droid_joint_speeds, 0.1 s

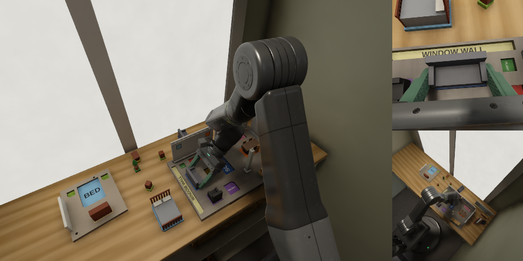R joints 15 50 87 47 63 -132, 508 -19 40, 3 67 -75, 100 -5 -1, 79. Torso joints 445. Base. Camera 123 221 731, 60 -38 -70, -55 -84 -2

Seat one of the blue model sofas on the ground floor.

[0.00, 0.01, 0.00, 0.01, -0.01, -0.01, 0.18, 0.000, 0.000, 0.000, 0.00]
